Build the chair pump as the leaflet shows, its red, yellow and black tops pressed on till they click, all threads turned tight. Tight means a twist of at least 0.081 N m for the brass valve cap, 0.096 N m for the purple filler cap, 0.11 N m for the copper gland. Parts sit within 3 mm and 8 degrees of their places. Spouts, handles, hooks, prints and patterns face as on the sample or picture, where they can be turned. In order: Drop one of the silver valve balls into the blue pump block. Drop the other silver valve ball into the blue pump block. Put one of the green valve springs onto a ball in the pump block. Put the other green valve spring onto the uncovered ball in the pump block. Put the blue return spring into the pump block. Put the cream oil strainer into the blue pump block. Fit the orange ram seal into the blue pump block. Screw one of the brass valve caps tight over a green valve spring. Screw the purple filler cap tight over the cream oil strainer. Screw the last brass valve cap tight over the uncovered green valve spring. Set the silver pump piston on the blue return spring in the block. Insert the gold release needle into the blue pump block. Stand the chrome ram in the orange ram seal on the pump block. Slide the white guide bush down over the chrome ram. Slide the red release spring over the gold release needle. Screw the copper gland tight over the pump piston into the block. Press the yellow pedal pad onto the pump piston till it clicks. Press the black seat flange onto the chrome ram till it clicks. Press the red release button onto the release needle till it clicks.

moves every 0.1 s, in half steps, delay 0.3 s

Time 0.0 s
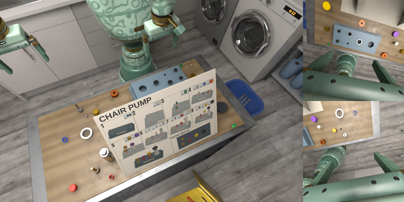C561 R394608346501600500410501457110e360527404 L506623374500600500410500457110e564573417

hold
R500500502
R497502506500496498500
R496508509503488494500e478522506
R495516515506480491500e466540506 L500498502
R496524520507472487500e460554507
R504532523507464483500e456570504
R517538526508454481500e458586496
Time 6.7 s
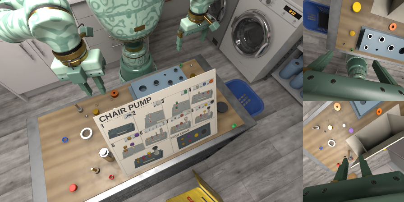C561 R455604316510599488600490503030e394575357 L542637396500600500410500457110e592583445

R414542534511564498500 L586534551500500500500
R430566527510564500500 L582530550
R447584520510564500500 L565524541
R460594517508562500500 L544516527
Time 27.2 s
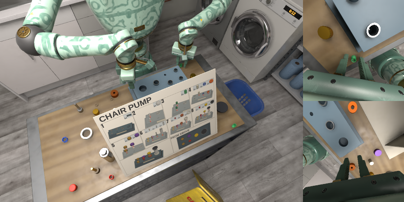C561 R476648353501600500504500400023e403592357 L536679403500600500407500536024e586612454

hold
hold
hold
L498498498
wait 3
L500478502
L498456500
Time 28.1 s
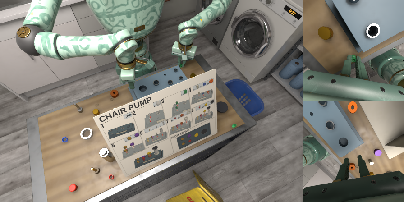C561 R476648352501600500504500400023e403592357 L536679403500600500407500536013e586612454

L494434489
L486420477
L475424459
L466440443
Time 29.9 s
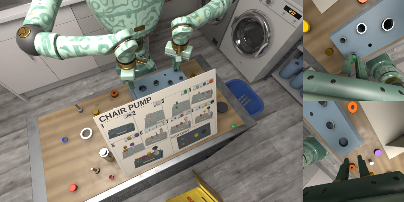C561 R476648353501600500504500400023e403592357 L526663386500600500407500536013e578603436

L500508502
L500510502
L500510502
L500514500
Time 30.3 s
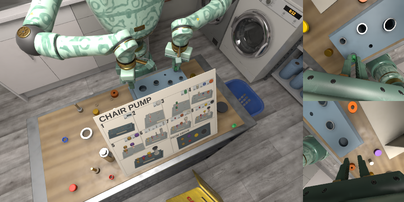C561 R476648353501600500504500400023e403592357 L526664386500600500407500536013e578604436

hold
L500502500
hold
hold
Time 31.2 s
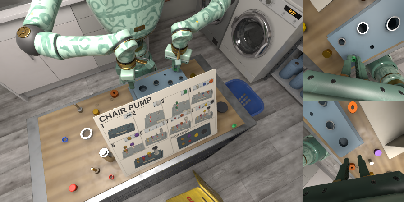C561 R476648353501600500504500400023e403592357 L526667386500600500407500536013e578606436

hold
hold
hold
hold
hold
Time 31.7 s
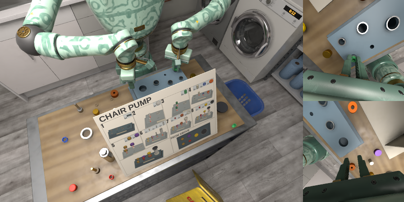C561 R476648353501600500504500400023e403592357 L526667386500600500407500537024e578606436

hold
L500498502
L502488502
L507476503
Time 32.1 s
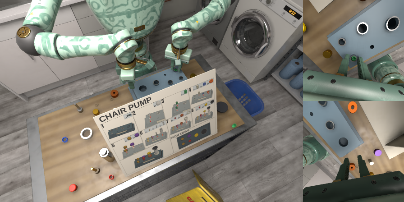C561 R476648353501600500504500400023e403592357 L526667386500600500407500537024e578606436

L524468511e519486516
L539468520
L539474520
L530482514
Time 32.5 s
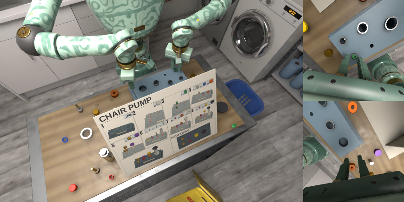C561 R476648352501600500504500400023e403592357 L527664386500600500407500537024e579604436

L515490507
hold
hold
hold
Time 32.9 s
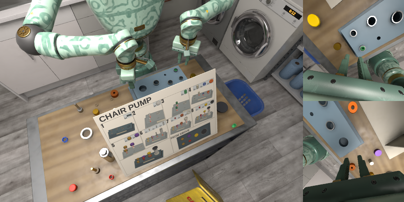C561 R476648353501600500504500400023e403592358 L535659390500600500407500537024e585601442

hold
B503504495
B508510487
B513516479
B518522471
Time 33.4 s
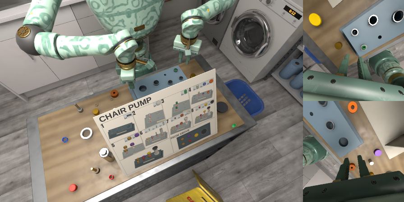C561 R476648353501600500504500400023e403592358 L535658390500600500407500537024e585600442

B521526466
B523528464
B523528463
B522527464
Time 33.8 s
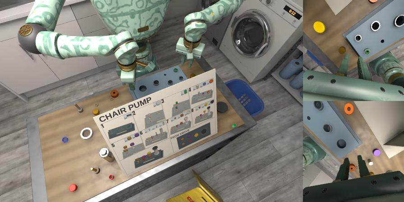C561 R477648350501600500498500400023e405592359 L538658384500600500409500542024e591600433

B520524469
B516519475
B511514482
B505507492
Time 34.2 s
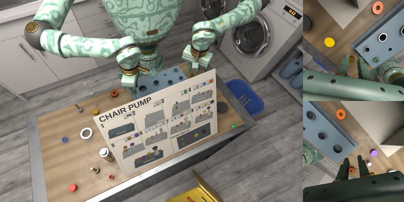C561 R479648345501600500487500401023e408592363 L544658372500600500415500552024e602600415

hold
hold
hold
hold
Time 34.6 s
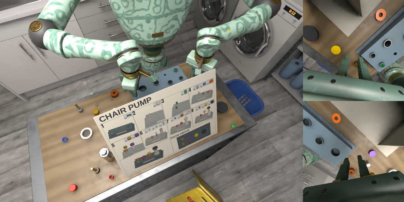C561 R480648342500600500481500402023e410592364 L546658365500600500418500557024e607600405

hold
R500498502 L500498502
Re500502498 Le502502498
R500498500e498506494 Le504506494
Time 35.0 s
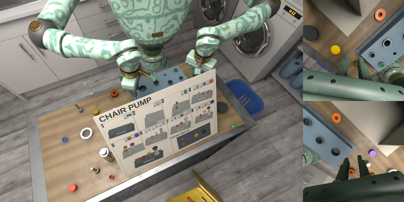C561 R480648343501600500481500402023e410592364 L546658366500600500418500557024e607600405

Re498508492 L500498500e506508492
R500496500e498510492 Le506508490
Re498512490 Le506510490
Re498514490 Le508512488
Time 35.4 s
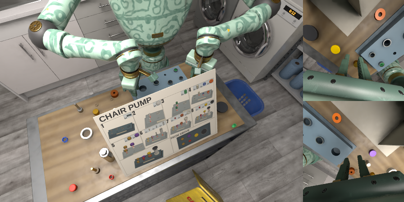C561 R480648343501600500481500402023e410593364 L546658366500600500418500557024e607601405

Re498512488 Le507512486
Re498512488 Le507514486
Re498514488 L500498502e507514486
Re500514488 Le507512486
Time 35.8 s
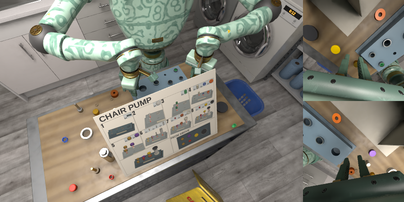C561 R480648343501600500481500402023e410595362 L546658366500600500418500557024e609603402

Re500514488 Le505510486
R500500500e500512490 Le504510488
Re500510492 L500500500e504508490
R502500502e500508494 Le504506492
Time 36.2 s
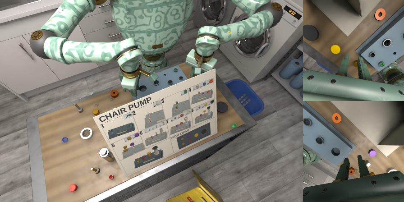C561 R480648343501600500481500402023e409599359 L546658366500600500418500557024e610606399

Re500506494 L500502502e502506494
hold
hold
hold
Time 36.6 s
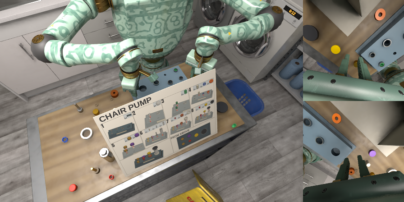C561 R480648343501600500481500402023e409601357 L546658366500600500418500557024e611609397

hold
R500502500
hold
L506500500
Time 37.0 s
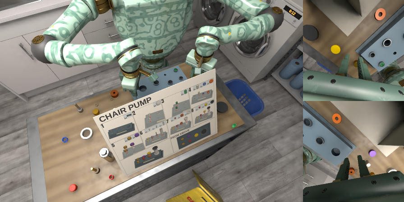C561 R480648343500600500481500402023e409601357 L546658366500600500418500557024e611609397

L524502495500498500500
L545506486500496500500
L567508479500494500500
L581510469500492500506
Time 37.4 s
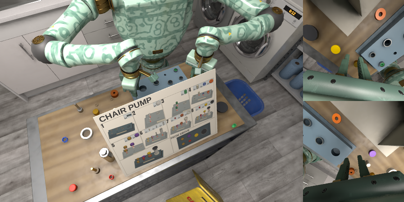C561 R480648343500600500481500402023e409601357 L547658366500600500418500557024e612609397

L584510457500490500500
L578510443500490500500
L563508431500490498500
L553508422498488498500e481514479
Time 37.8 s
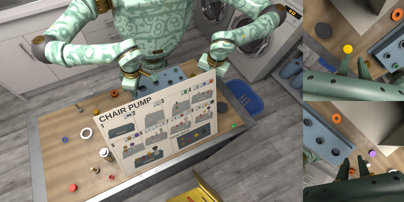C561 R480648343500600500481500402023e409601357 L561660361500600500415499553029e618610404

L547508414498488498500
L540508410498490498500
L534508407498490498500
L526512407498490500500
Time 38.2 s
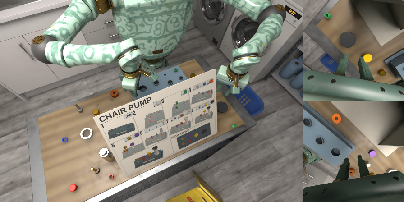C561 R480648343500600500481500402023e409601357 L576662346500600501411499546030e618612404

L521518411498492500500
L517526427496494498500
L508532458
L501528482
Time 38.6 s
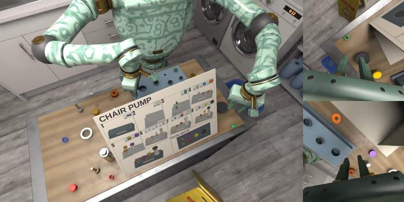C561 R480648343500600500481500402023e409601357 L584665326500600502408499539030e607613394

R500498502 L500514494498500498500
hold
hold
hold
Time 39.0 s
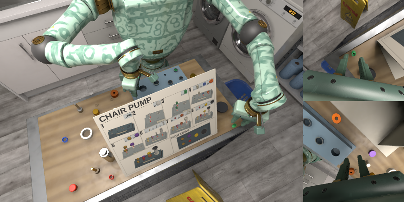C561 R480648343500600500481500402023e409601357 L587672316500600501407500536030e596615387

L498514502
L498530502
L498530500
L498522500
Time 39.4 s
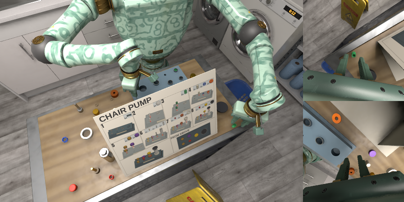C561 R480648343500600500481500402023e409601357 L587672316501600501407500536030e596615387

L500512502
L500504502
hold
L500498502500500500481
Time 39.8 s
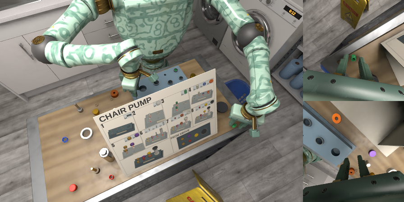C561 R480648343500600500481500402023e409601357 L586679316501600501407500536030e595618387

hold
hold
L500500500
hold
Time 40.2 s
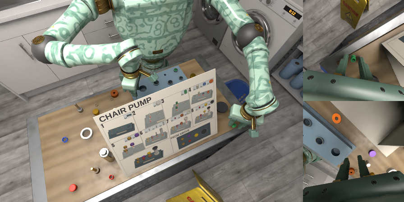C561 R480648343500600500481500402023e409601357 L586679316501600501407500536018e595618387

hold
L498480506
L495460516
L490450542
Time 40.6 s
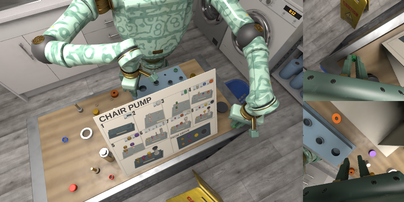C561 R480648343500600500481500402023e409601357 L586679316501600501407500536013e595618387

L483450569
L479454587
L478462593
L474466595
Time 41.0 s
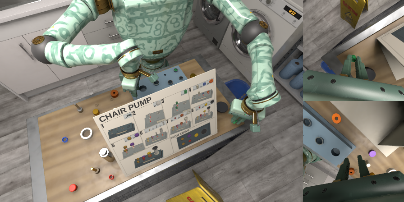C561 R480648343500600500481500402023e409601357 L585672320501600500407501536013e601617391

L470468595
L462474592
L449478586
L433484573
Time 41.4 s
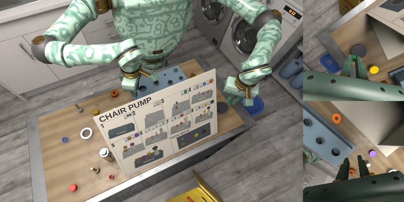C561 R480648343500600500481500402023e409601357 L580663339501600499407501536013e616613402

L420488559
L412492550
L406494544
L402496540
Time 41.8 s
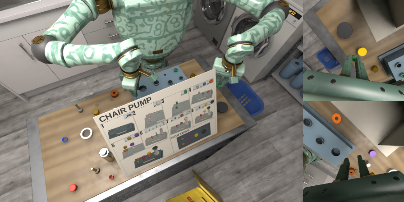C561 R480648343500600500481500402023e409601357 L569658358501600499407501536013e621609407

L403500536
L409510534e442504450
L421518529e446516460
L449526520
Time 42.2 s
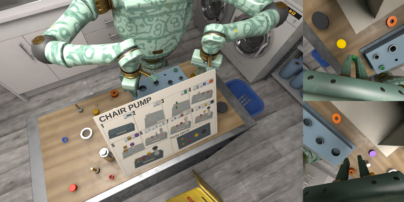C561 R480648343500600500481500402023e409601357 L549657367501600499407501536013e614605398

L478528509
L494518504
hold
hold
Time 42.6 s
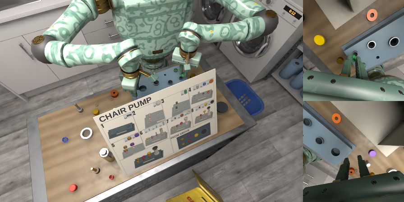C561 R480648343500600500481500402023e409601357 L532660373501600500407501536013e603607390

hold
L500502500
L500506498
L500508500
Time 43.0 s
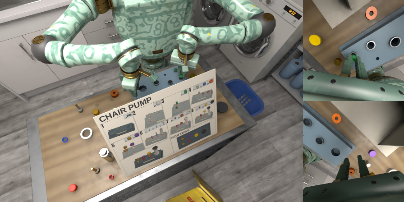C561 R480648343500600500481500402023e409601357 L531663374500600500407500536013e602609389

L500508500502500500500
L502508500
L500508502
L500508502
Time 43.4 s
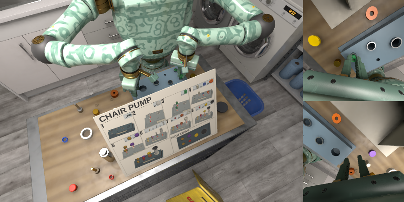C561 R480648343500600500481500402023e409601357 L531664373500600500407500536013e602610390

L500510500
L500508500
hold
hold
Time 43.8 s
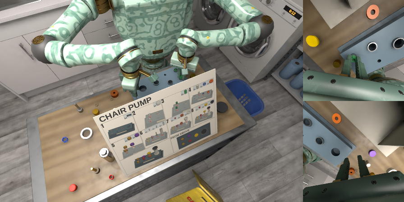C561 R480648343500600500481500402023e409601357 L532666373500600501407500536013e602612390

hold
L500498502500500500511
hold
hold
L500500500
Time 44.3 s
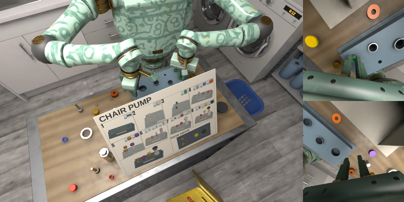C561 R480648343500600500481500402023e409601357 L531667373500600501407500536013e602613390

hold
hold
hold
R480504491500506500500 L502484500
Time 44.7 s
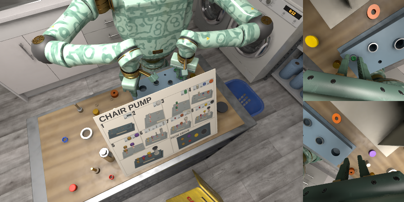C561 R480648343500600500481500402023e409601357 L532667373500600501407500536024e602612390

R455508480500514500500 L508466498
R431514467500522500500 L524446493
R414518459500530500515 L539434486e531458517
R412520455500536500500 L555428480
R414520457500538500500 L565428475500500500500
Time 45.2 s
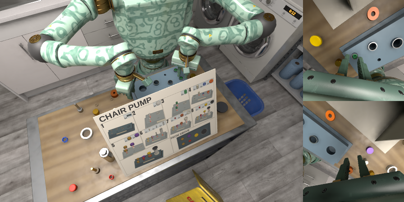C561 R473650339501600500474500403023e405602358 L533662373500600501407500536024e603610390

R418518459500538500500 L569428471
R420516461498538500500 L569432467
R422516463498538502500 L566438459
R427516465500536502500 L564444449
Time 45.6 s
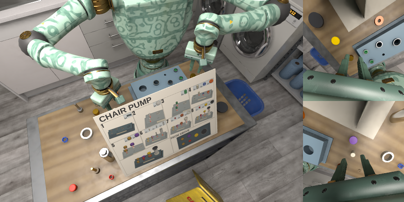C561 R454654329501600501449501414038e393604366 L546646368500600500407500536024e611599395

R428516463500536500500 L557452434e498484500
R426516463500538500500 L549458422e485494485
R424516463500538500500 L537464420e475486477
R422516461498538500500 L531466421e467484471
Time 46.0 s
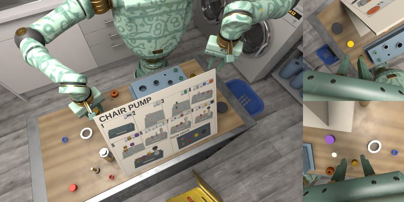C561 R437658321501600500427501432038e387605372 L561633357500600501407499536024e616591401

R420516461498536502500 L522472437
R416520459500536502500 L512482457
R416526457498534500500 L505492480
R418534459498532500500 L502498494
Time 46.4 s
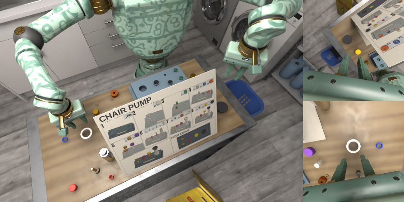C561 R420662312501600500410501457038e384605375 L569625340500600502407499536024e611588397

R443538472500524502500 L500500500498500500500
R473536487498512502500 L500500502
R492522496
hold
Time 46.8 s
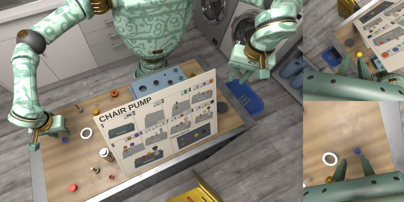C561 R402669303501600500402502481038e385608374 L570623336500600501407500536024e608587394

R502498500500500500500
hold
hold
R502514500
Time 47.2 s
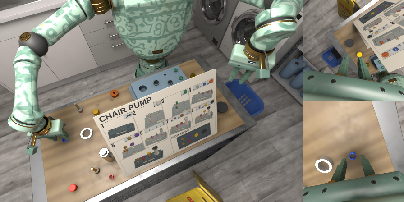C561 R400673302501600500401501484038e387610373 L570623336500600501407500536024e608587394

R502526500
R502528500
R500522500
R500512502
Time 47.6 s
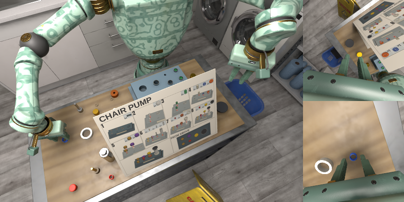C561 R401675301501600500401501484038e387610372 L570623336500600501407500536024e608587394

hold
hold
R500500500500500500481
hold
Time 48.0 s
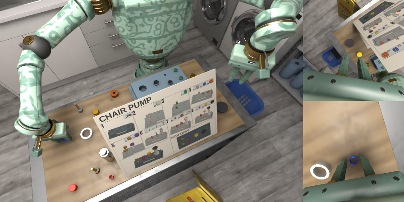C561 R401679301501600500401501484038e388612372 L570623336500600501407500536024e608587394

hold
R500498502
hold
hold
hold
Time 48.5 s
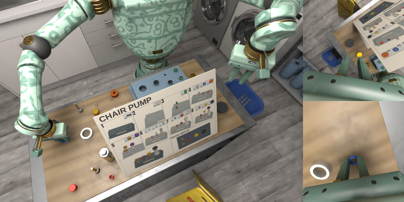C561 R401679301501600500401501484021e388612372 L570624336500600501407500536024e608587394

R504476502
R512452508
R535442525500498500500
R560444542500496500500
R578458553500494500500
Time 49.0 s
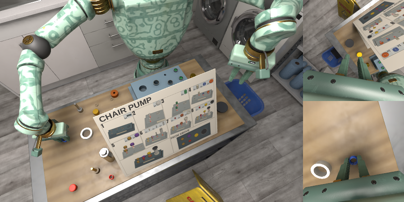C561 R401677301501600500401501484021e388612372 L570624336500600501407500536024e608587394

R588474559500494500500
R592484560502494500500
R592490560502492500500
R592492560502492498500
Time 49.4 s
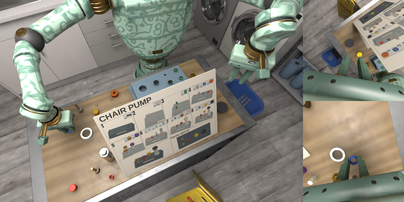C561 R413666309501600499402500481021e383607376 L570623336500600501407500536024e608587394

R593490562502492498500
R595490562502492500500
R594490560502492500500
R594490560502492498500
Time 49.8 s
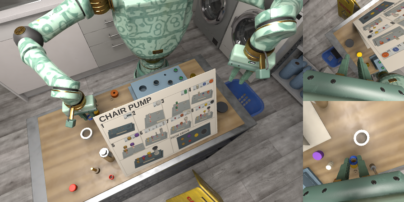C561 R436663324500600499403500475021e384606375 L570624336500600501407500536024e608587394

R595490562500492498500
R595490562500492500500
R592490560502494500500
R592490560502494498500
